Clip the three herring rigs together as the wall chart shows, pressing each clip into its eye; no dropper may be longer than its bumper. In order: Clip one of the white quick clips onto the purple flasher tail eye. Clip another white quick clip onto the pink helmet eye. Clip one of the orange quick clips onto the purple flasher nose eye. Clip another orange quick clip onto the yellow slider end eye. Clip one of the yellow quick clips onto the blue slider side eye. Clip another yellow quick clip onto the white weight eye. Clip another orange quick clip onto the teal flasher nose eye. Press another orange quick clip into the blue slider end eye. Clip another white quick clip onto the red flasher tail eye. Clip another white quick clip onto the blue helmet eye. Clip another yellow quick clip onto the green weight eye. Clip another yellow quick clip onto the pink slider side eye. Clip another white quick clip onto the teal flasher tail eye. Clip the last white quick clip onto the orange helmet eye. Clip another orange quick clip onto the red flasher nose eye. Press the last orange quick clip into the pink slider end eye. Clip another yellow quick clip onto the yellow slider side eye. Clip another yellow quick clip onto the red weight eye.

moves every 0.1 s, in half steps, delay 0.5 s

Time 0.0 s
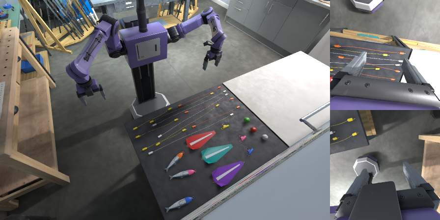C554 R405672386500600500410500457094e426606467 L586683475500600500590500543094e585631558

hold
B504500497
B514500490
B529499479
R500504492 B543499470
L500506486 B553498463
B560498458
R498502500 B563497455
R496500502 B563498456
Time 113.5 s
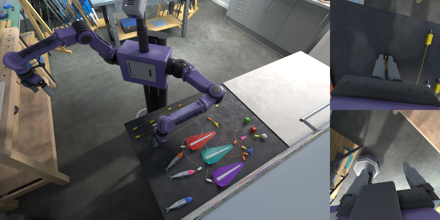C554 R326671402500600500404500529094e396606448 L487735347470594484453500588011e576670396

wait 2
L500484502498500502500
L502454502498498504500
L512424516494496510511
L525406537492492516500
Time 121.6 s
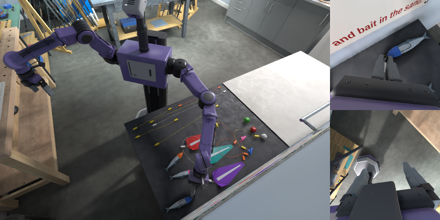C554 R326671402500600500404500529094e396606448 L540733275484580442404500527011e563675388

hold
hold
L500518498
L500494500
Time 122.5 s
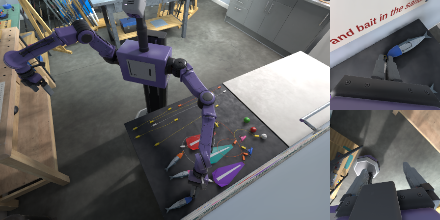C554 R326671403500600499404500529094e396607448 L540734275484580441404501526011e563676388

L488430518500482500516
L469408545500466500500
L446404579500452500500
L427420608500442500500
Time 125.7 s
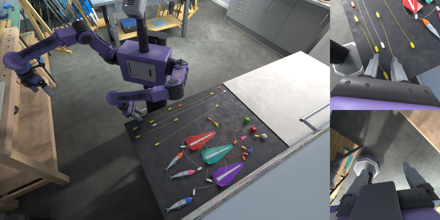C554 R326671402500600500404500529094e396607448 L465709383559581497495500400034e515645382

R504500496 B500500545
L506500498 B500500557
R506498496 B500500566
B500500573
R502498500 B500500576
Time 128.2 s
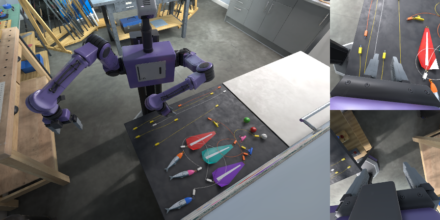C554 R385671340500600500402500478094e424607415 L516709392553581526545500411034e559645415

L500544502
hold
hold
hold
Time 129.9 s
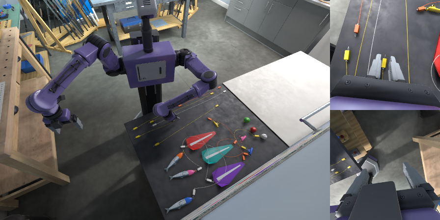C554 R386671341500600500402500478094e424607415 L526731396552581527546500411023e569660416

L500498500
L500482500
L506464502
L534442515
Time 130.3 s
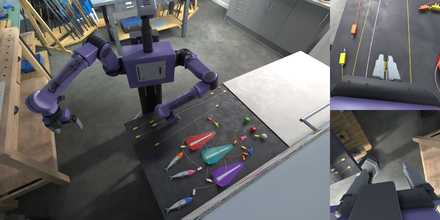C554 R385671340500600500402500478094e424607415 L527734397552581527545500411011e570662417

L567432530
L607442547
L633462559
L648480568
L652492572
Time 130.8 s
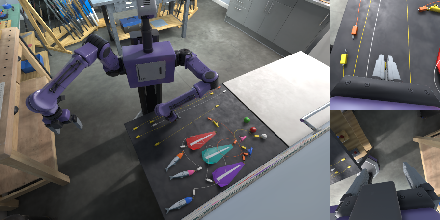C554 R386671340500600500402500478094e424607415 L527732397552581527545500411011e571660417

L654498572
L654500574
L656500572500498498500
L656500574
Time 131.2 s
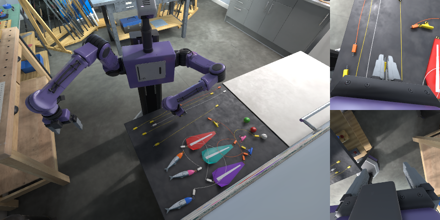C554 R385671340500600500402500478094e424607415 L540723403551582526545500411011e583653426

L656500572
L652500572
L638500564
L619502551502502498500e500646640
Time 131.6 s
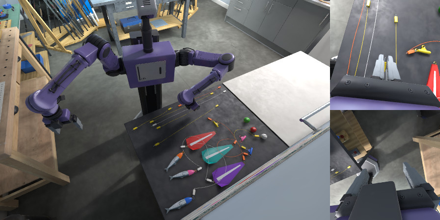C554 R386671340500600500402500478094e424607415 L565722413551582526546500411011e599650447

L607506541e485634610
L619506527504500498500e480592580
L640504510e485546552
L643500468e502492498
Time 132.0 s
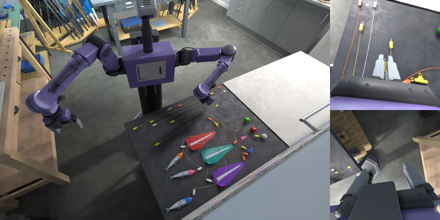C554 R386671340500600500402500478094e424607414 L589721424551582526547499412011e609655476

L630500425e516430440
L601498387e519370386
L571496364498500498500
L548496347
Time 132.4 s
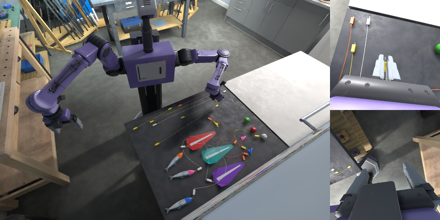C554 R386671341500600500402500478094e424607415 L607722431551582526545500411010e608676496

L534498337
L524504341
L520514352
L511526392
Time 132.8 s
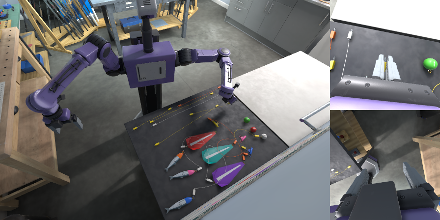C554 R386671341500600500402500478094e424607415 L628722424551581529546502411010e609669490

L506534436
L501530472
hold
L500508498498500500500
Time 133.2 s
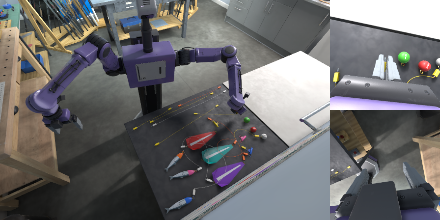C554 R386671341500600500402500478094e424606415 L635722401552580529547502412010e607652465

hold
hold
hold
hold
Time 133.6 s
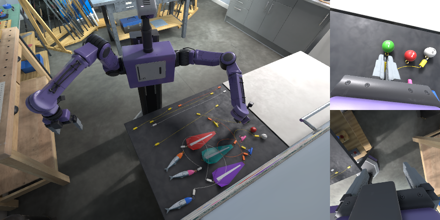C554 R386672340500600500402500478094e424606415 L637726387552581528547501412010e602653451

L506502502
L512504502
L518508504
L522510505
L518514504
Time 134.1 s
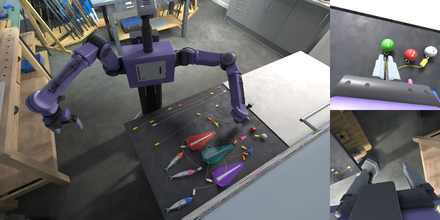C554 R386671340500600500402500478094e424606415 L637727387552581527547500412010e602654451

L512518502
L506516502
L502512500500500498500
L496514498506500488500
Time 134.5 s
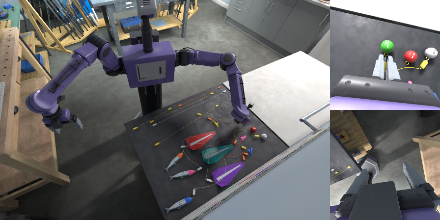C554 R386671340500600500402500478094e424606414 L639728388552581528547500412010e602654451

L492522496511500478500
L496530498511500480500
L504534500508500486500
L514536504
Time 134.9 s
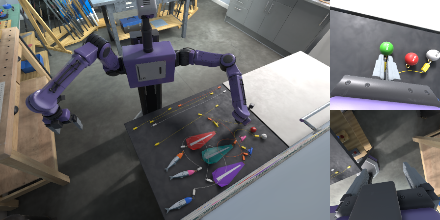C554 R386671341500600500402500478094e424606414 L641730388552581527547500412010e602655451

L518542508
L524550509
L526556511
L526554511
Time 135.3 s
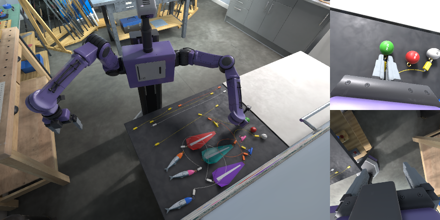C554 R385671341500600500402500478094e424606415 L639732387559574531547500412011e600656447

hold
hold
hold
L512514504
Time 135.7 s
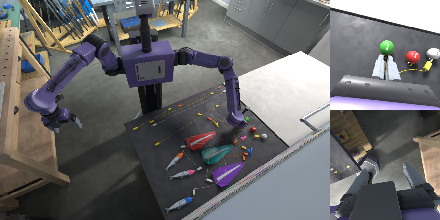C554 R384672341501600499402501478094e424606415 L640733387561573531547499412011e600657445

L502488502
L500484500
L500484500500500502510
L496486500500500500507
hold
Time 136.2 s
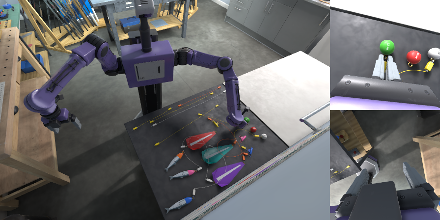C554 R383672341501600500402501478094e424606414 L640734388561573531547499412011e599658444

L496496498
L500498498500504502500
L498476502498518502500
L490448506498538504516
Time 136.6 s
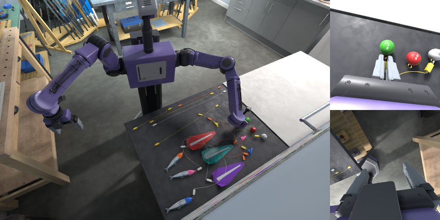C554 R387671340500600500402500478094e424607414 L641733388560573532547500412021e600656446

L472434511498568506500
L454438515498596510500
L438454518500614512500
L424468518502624514500
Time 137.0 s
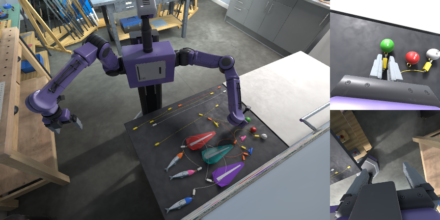C554 R385671341500600500402500478094e424606415 L640732388560573532547500412018e600656446

L416480516504628512500
L410486516504630512500
L410490516506630510500
L412494518506630508500
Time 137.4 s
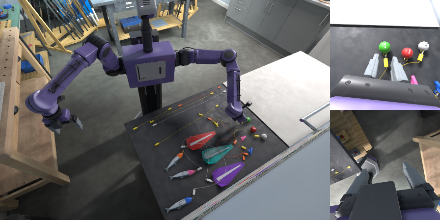C554 R385671340500600500402500478094e424606414 L637723389565575513519500402034e605651460

L415496520508628506500
L417498522510628504500
L417500522512628504500
L417500522512630502500
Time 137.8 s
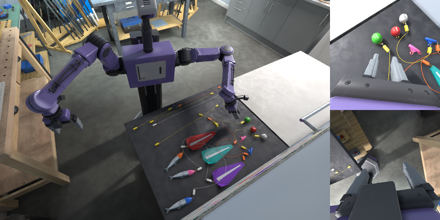C554 R386671341500600500402500478094e424606414 L625719392553580473454501411034e610667489

L417500522512630500500
L415500522512630500500
L415500522512630498500
L415500522512630496500
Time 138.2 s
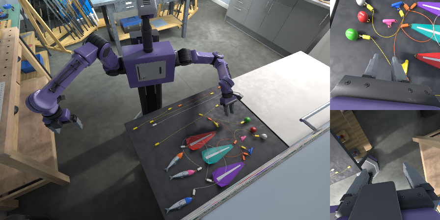C554 R386671341500600500402500478094e424606414 L611718395522584450408501461034e603687504

L415504522510630492500
L415506522510630490500
L417512522508630490500
L421520522506628490500
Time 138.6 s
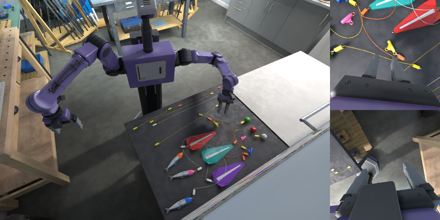C554 R386671341500600500402500478094e424606415 L599718398487588453404501529034e603686506

L434530518502620490500
L448538515500606490500
L466540509500580494500
L482536508500552496500
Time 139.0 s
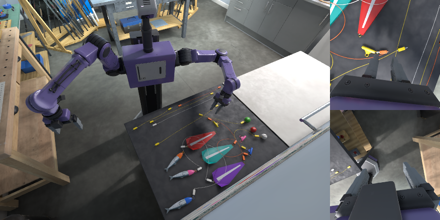C554 R386671341500600500402500478094e424606415 L585719401466591476445501584034e608675498

L494524504
L498512502
L500504502500504500500
hold
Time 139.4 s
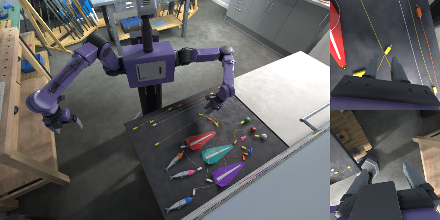C554 R386671340500600500402500478094e424606415 L574723404464593502508500600034e610662484

L500500500
hold
L498502500500502500489
L484508506500508500500
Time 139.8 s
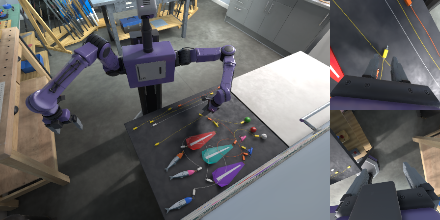C554 R386671340500600500402500478094e424606415 L572727404467594510530500595034e610658479

L470518513500514500500
L460528517500518500500
L460536517498520500500
L470536513
L482530508
